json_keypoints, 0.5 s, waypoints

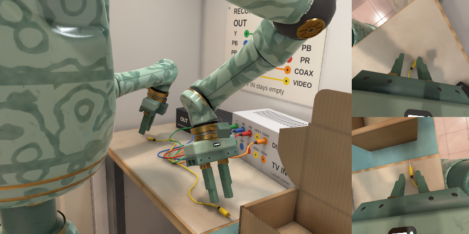R 329 -196 41, -9 -41 -91, -98 20 0, 28. L 463 248 51, -17 30 -94, 87 49 0, 33. Base. Camera -150 -567 384, 65 70 -28, 73 -68 1
{"right": {"points": [340.0, -146.5, 149.8, 352.9, -201.1, 41.0, 306.0, -191.5, 41.2]}, "left": {"points": [483.6, 211.8, 163.2, 486.3, 260.8, 50.6, 440.4, 235.3, 50.6]}, "base": [0.0, 0.0, 0.000]}

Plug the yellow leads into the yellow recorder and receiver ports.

{"right": {"points": [340.2, -157.2, 128.6, 348.9, -212.3, 19.8, 304.2, -200.4, 20.1]}, "left": {"points": [493.6, 197.4, 154.0, 512.9, 240.6, 41.0, 463.7, 234.8, 41.2]}}
